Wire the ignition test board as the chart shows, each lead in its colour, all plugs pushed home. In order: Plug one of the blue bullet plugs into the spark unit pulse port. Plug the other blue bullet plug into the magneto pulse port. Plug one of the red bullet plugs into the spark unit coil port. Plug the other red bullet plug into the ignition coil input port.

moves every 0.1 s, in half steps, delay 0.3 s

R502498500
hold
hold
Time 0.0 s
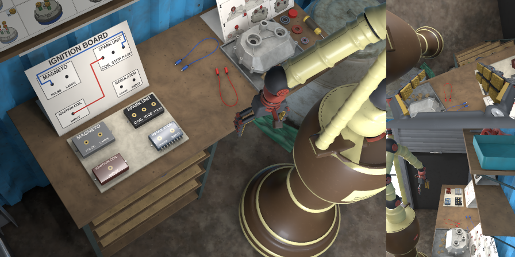C562 R578825425500600500404500473132e653685440

R504496498
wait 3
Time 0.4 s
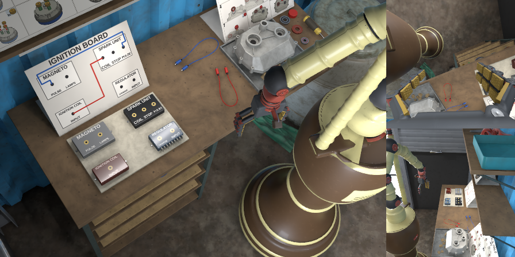C562 R578825425501600500404501473132e653685440

hold
hold
hold
hold
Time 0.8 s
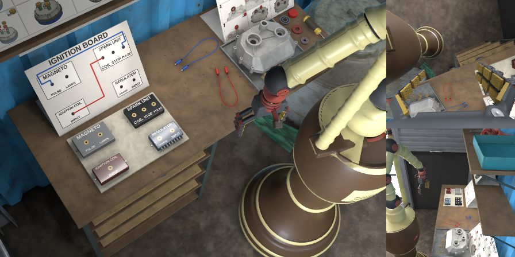C562 R578825425501600500404500473132e653685440

hold
hold
hold
hold
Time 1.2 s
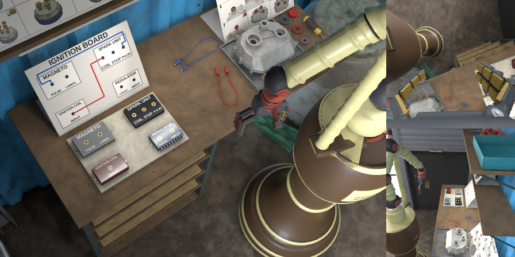C562 R578825425501600500404500473132e653685440

hold
hold
hold
hold
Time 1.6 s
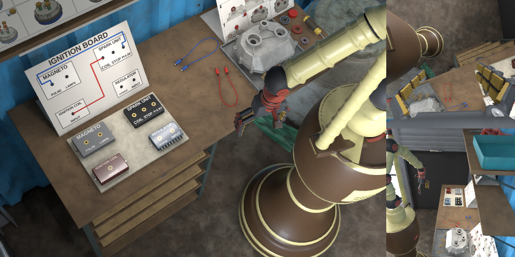C562 R578825425501600500404500473132e653685440

hold
hold
hold
hold
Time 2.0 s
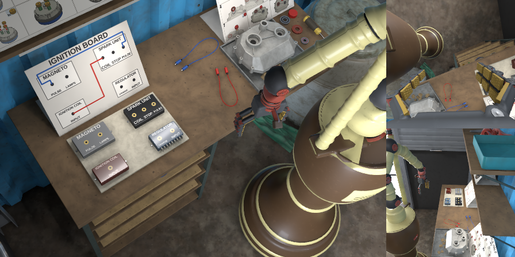C562 R578825425501600500404500473132e653685440

hold
hold
hold
hold
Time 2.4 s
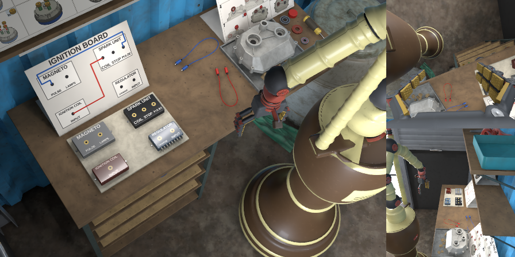C562 R578825425501600500404500473132e653685440

hold
hold
hold
hold
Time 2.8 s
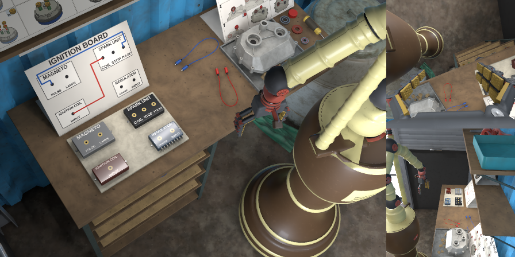C562 R578825425501600500404500473132e653685440

hold
hold
hold
hold
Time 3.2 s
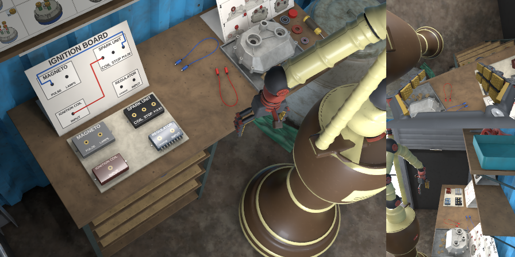C562 R578825425501600500404500473132e653685440

hold
hold
hold
hold
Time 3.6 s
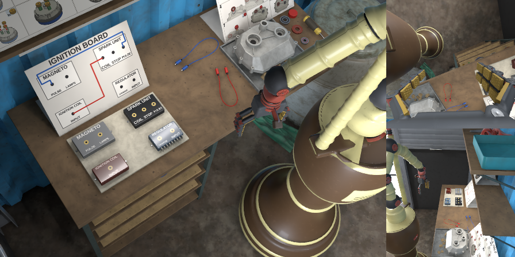C562 R578825425501600500404500473132e653685440

hold
hold
hold
hold
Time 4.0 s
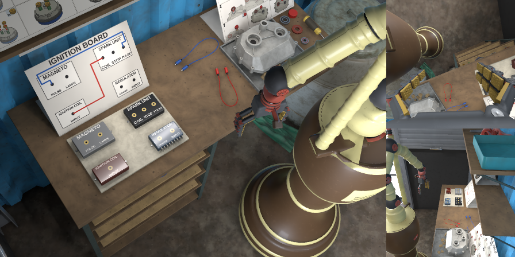C562 R578825425501600500404500473132e653685440

hold
hold
hold
hold
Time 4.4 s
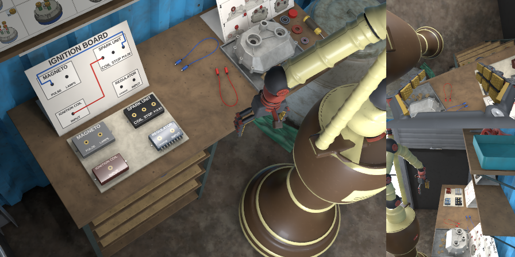C562 R578825425501600500404500473132e653685440

hold
hold
hold
hold
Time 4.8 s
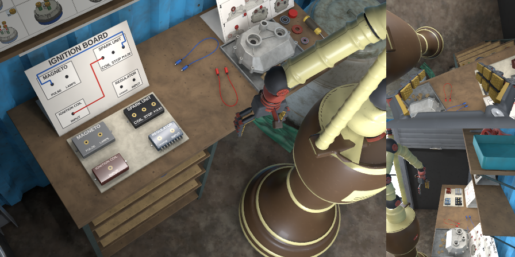C562 R578825425501600500404500473132e653685440

hold
hold
hold
hold
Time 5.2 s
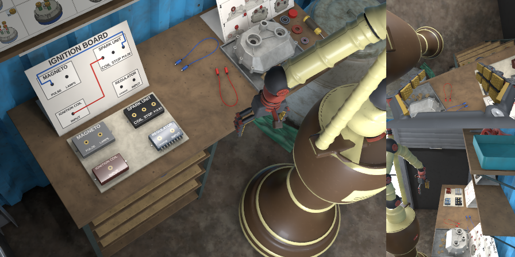C562 R578825425501600500404500473132e653685440

hold
hold
hold
hold
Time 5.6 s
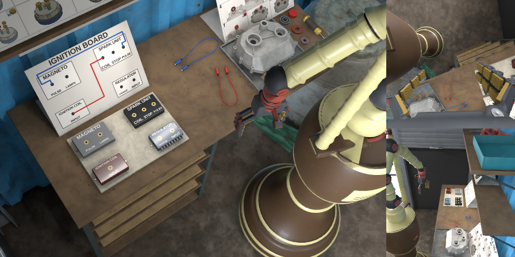C562 R578825425501600500404500473132e653685440

hold
hold
hold
hold
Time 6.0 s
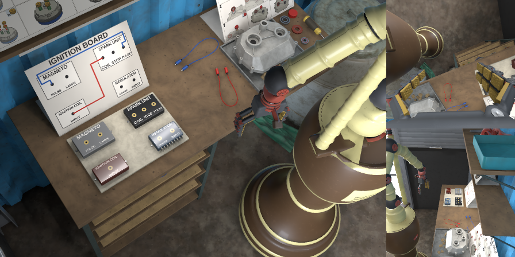C562 R578825425501600500404500473132e653685440

hold
hold
hold
hold
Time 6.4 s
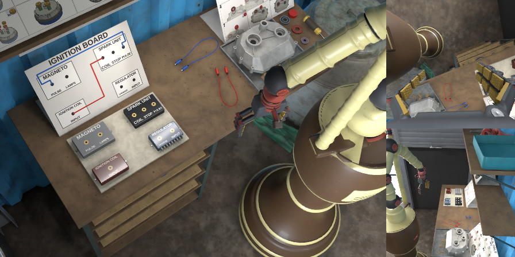C562 R578825425501600500404500473132e653685440

hold
hold
hold
hold
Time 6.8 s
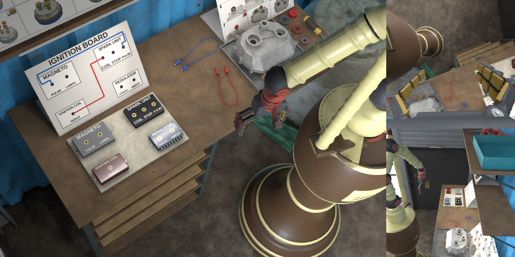C562 R578825425501600500404500473132e653685440

hold
hold
hold
hold
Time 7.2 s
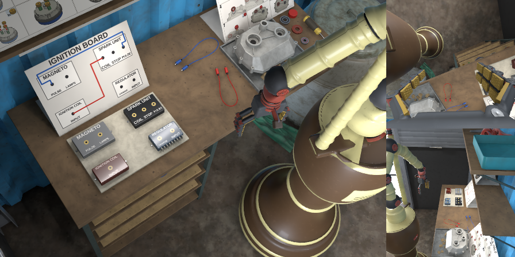C562 R578825425501600500404500473132e653685440

hold
hold
hold
hold
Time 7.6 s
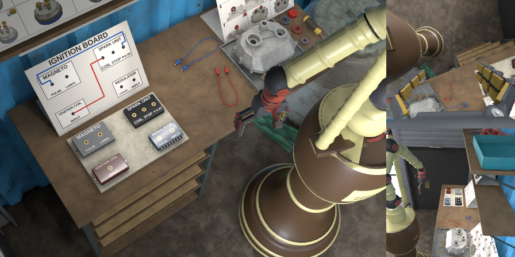C562 R578825425501600500404500473132e653685440

hold
hold
hold
hold
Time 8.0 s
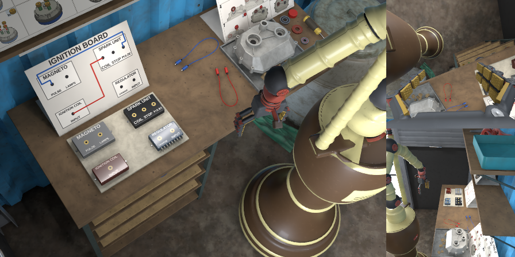C562 R578825425501600500404500473132e653685440

hold
hold
hold
hold
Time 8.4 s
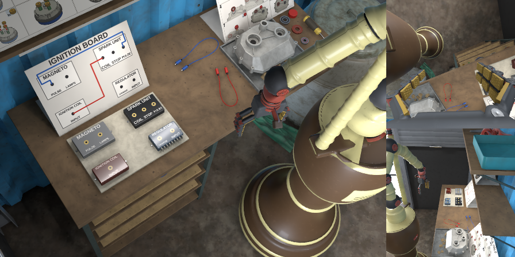C562 R578825425501600500404500473132e653685440

hold
hold
hold
hold
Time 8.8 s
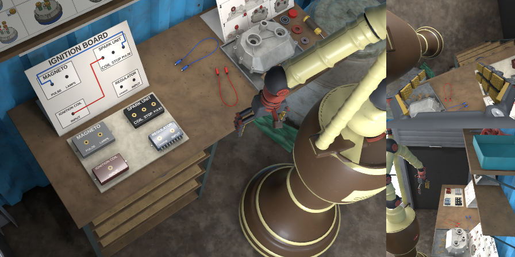C562 R578825425501600500404500473132e653685440

hold
hold
hold
hold
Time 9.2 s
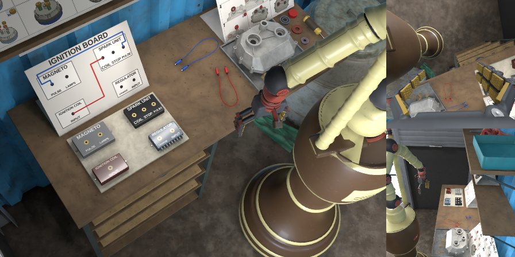C562 R578825425501600500404500473132e653685440

hold
hold
hold
hold
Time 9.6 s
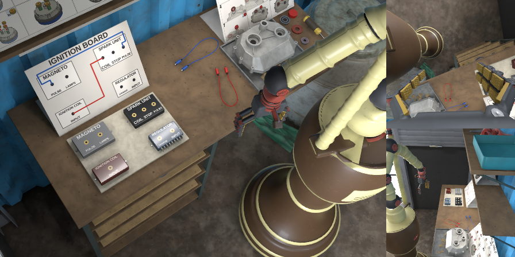C562 R578825425501600500404500473132e653685440

hold
hold
hold
hold
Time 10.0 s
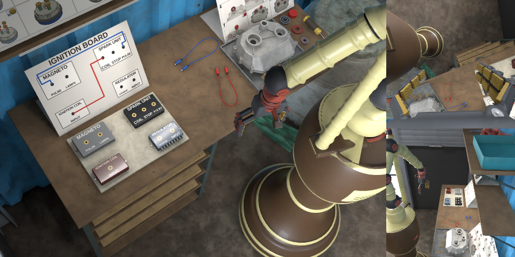C562 R578825425501600500404500473132e653685440

hold
hold
hold
hold
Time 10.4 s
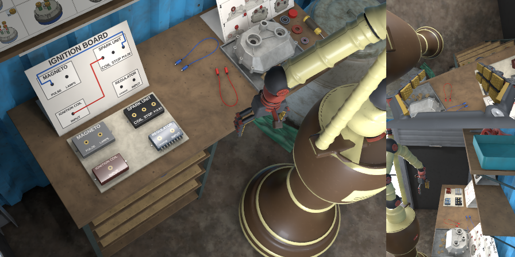C562 R578825425501600500404500473132e653685440

hold
hold
hold
hold
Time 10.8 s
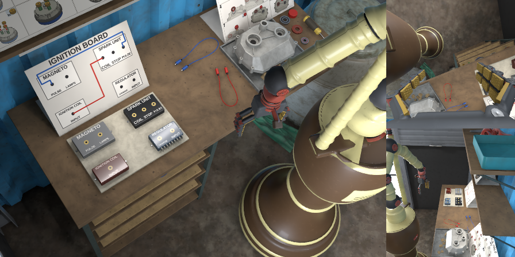C562 R578825425501600500404500473132e653685440

hold
hold
hold
hold
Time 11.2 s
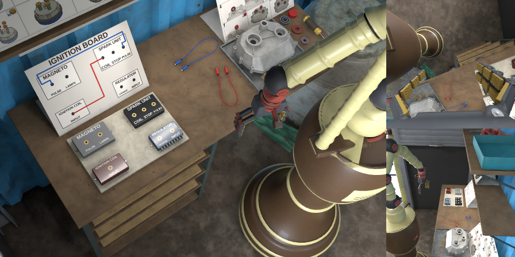C562 R578825425501600500404500473132e653685440

hold
hold
B499502500
B497505500
B496508500
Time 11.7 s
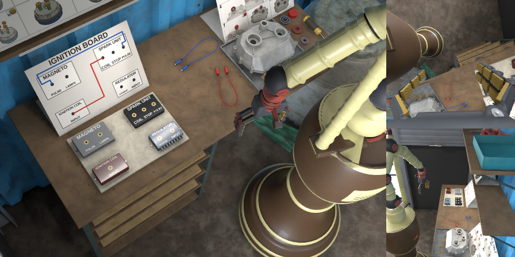C562 R578825425501600500404500473132e653685440

B494511500
B492514500
B491517500
B489520500
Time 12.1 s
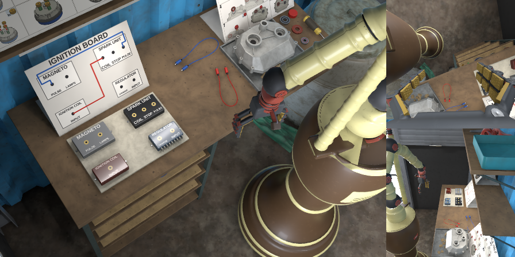C562 R575825422500600500404500473132e650685437

B487523500
B486525500
B485528500
B484531500
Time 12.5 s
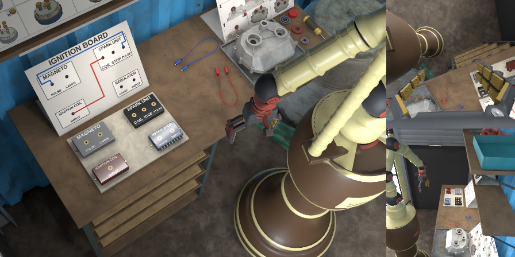C562 R569825416500600500404500473132e644685431

B482533500
B481534500
B480536500
B479538500
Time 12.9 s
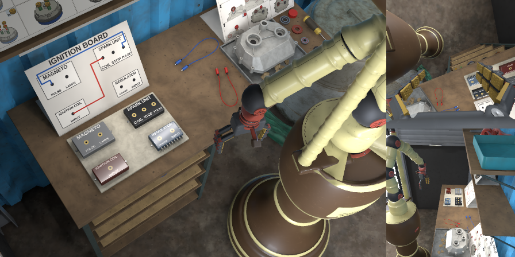C562 R558825406500600500404500473132e633685421

B479540499
B478541499
B477541500
B477542500
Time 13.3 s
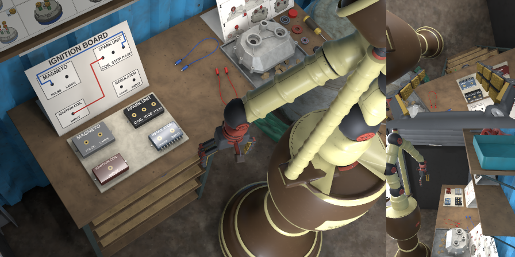C562 R545825393500600500404500473132e621685408

B477542500
B477542500
B477542500
B477542500
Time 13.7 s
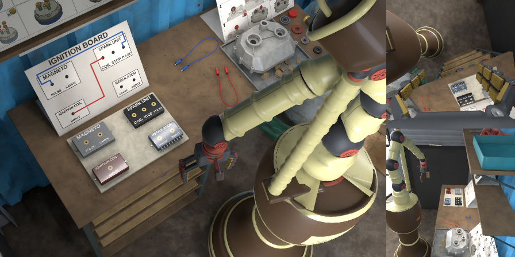C562 R531825379501600500404500473132e606685394

B477541500
B478541500
B479540500
B479538500
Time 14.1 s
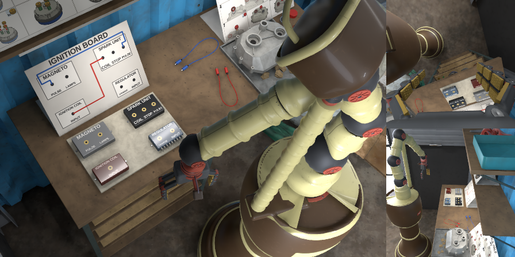C562 R516825365501600500404501473132e592685380

B480536500
B481535500
B482533500
B483531500
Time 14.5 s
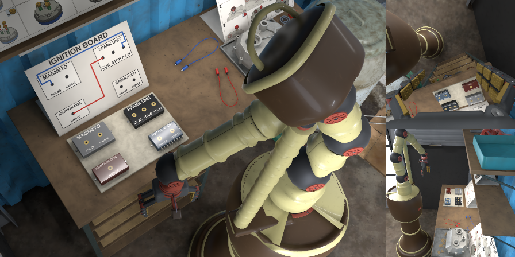C562 R503825352501600500404501473132e579685367

B485528500
B486526499
B488523499
B489520500
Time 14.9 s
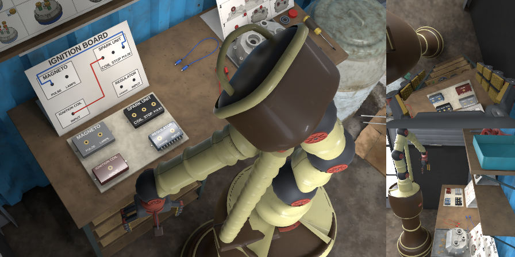C562 R492825342501600500404501473132e568685357

B490517500
B492515500
B494512500
B496508500
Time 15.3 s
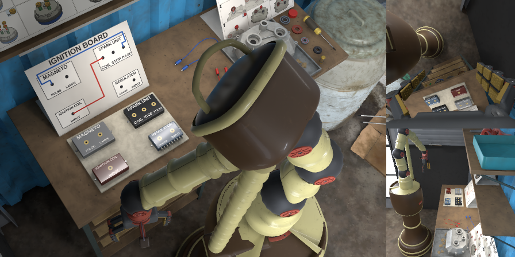C562 R485825335501600500404501473132e561685350

B497505500
hold
hold
hold
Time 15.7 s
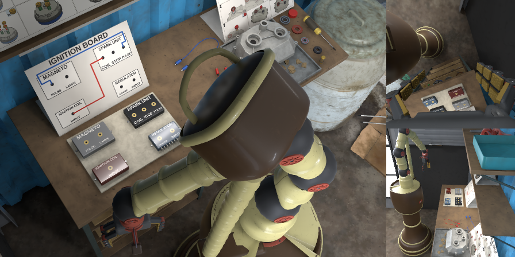C562 R481825332501600500404501473132e557685347

hold
hold
hold
hold
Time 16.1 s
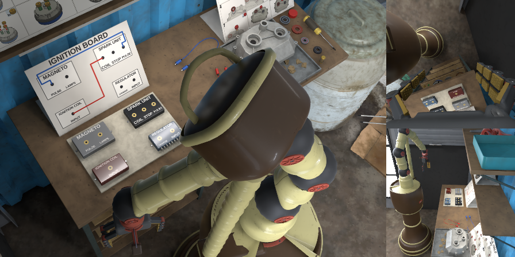C562 R482825332500600500404500473132e557685347

hold
R506504516500504500460
R510514535500508500460
R515528569502512500460
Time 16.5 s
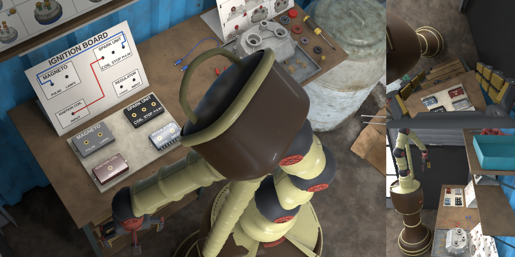C562 R481825332501600500404501473132e557685347

R520540598502514502500
R524546614502508502460
R526546616504498502460
R526546614504488502460
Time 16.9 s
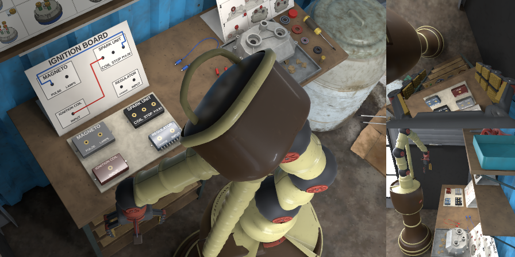C562 R484831346501600500402501481122e555686350

R526546612504482502460
R526544612506478499460
R524542614506474499460
R524542614506470501460
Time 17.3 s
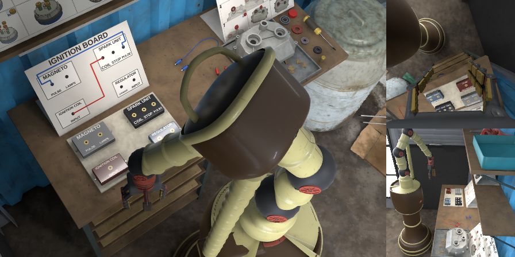C562 R488842370500600500403500475085e550688358

R526542614506468501461
R526540614504466502500
R526540612504464502500
R524538612504462502500
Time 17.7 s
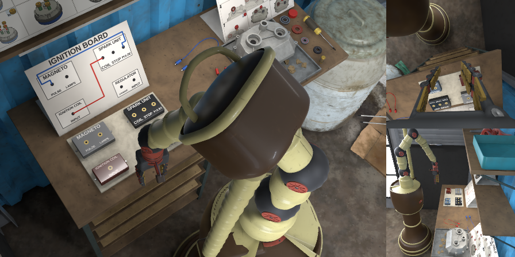C562 R493851394499600501410500456049e544693369

R524538612506462499500
R524536614506460499500
R524536614504458500500
R526534614504458500500
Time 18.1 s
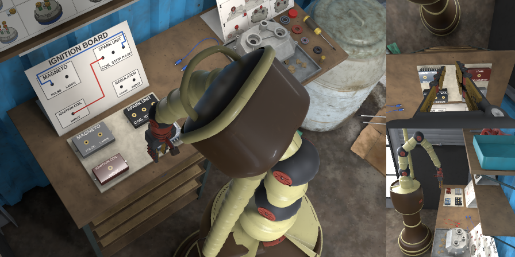C562 R497860418498600501425499434028e540700385

R526534614504456500500
R524532614504456502500
R524532614504454502500
R524530614502454500500
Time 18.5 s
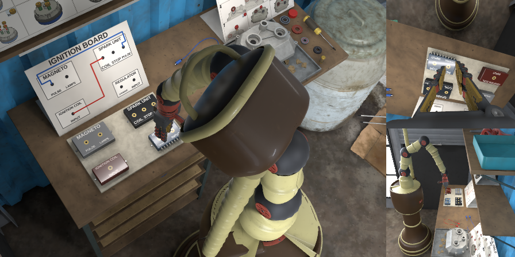C562 R502868442497600501448499414028e539708401

R524528616502452500500
R522528618504450500500
R524526618504450500500
R524522618504450500500
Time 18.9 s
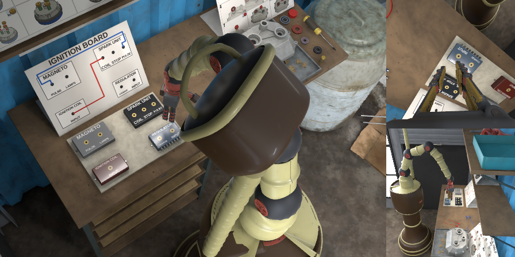C562 R506876467496600499479498402028e540719417

R524518618504448500500
R524512618502448500500
R524508620502448500500
R524504620502446502500
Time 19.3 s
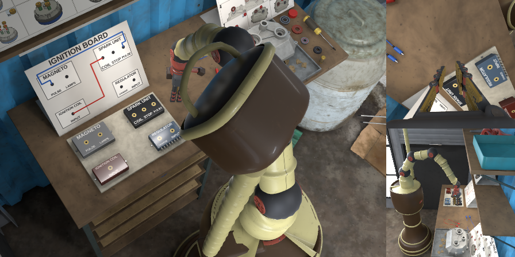C562 R511881492497600499516499401028e543731431

R524500616504446502500
R520496600504454500500
R516496579504462500500
R512496553502474500500
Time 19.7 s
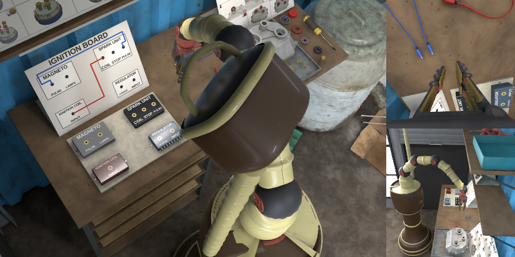C562 R516883517497600497553499415028e547745444

R507494531502484500500
R503494512
R502496502502498502500
hold
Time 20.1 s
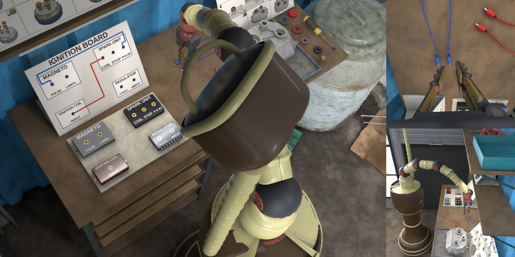C562 R518883530498600497569499428028e548754449

hold
hold
hold
R504494498
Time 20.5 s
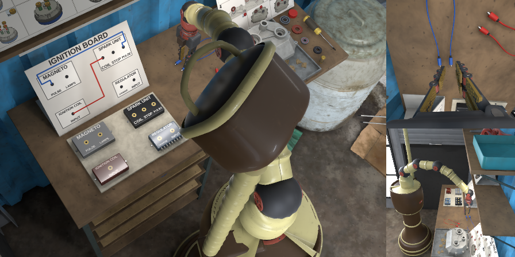C562 R518883531497600497570500428028e548754449

hold
hold
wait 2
R510508503
R517524510
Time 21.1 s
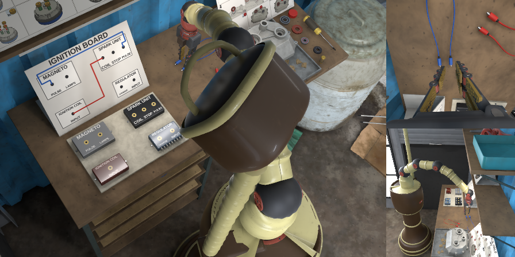C562 R518883531497600497570500428028e548753449

R522542514
R520548514
R513546507502500500500
R504536502
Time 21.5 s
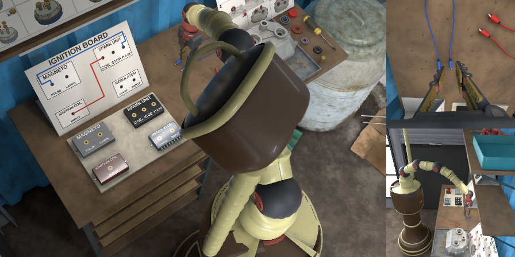C562 R521888533497600497570500428028e549758452

R502522496
R502510496
R502502498
hold
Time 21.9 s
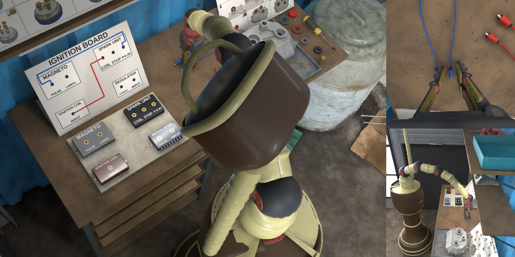C562 R522897534498600497570500428028e550765453

hold
R502500498500498500479
hold
R502498500500500502500
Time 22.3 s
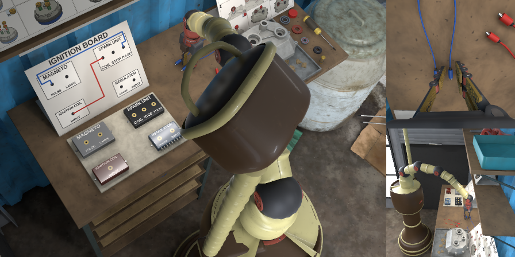C562 R522897534498600498570500428028e549765453

hold
hold
R502498498
hold
